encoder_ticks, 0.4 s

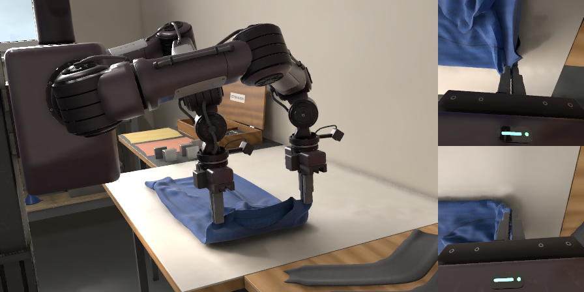R joints 101 11 -115 69 -72 18 -31, 570 -68 898, 0 0 -100, 1 -100 0, 3. L joints 105 -1 -108 106 -68 9 16, 341 -68 899, 0 0 -100, 0 -100 0, 2. Torso joints 711. Base. Camera -34 -1067 1307, 35 91 -22, 92 -38 -8
3195,2170,736,2834,1233,2251,1690,3,3243,2040,818,3255,1271,2150,2233,2,711,0,0,2048

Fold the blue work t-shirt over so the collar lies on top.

3219,2144,751,2818,1206,2273,1696,5,3272,2085,845,3300,1250,2174,2234,0,711,0,0,2048
